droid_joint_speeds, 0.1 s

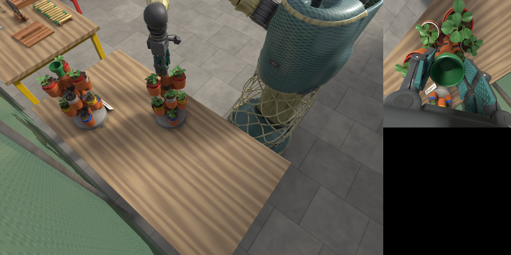R joints 128 51 65 106 113 88 -82, 695 -259 409, 1 1 -100, 75 67 2, 51. Torso joints 579. Base. Camera 1063 400 1129, -32 -39 -86, -78 63 0

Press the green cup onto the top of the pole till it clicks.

[-0.01, 0.00, 0.00, 0.01, -0.01, -0.01, 0.00, 0.62, 0.002, 0.000, 0.000, 0.00]
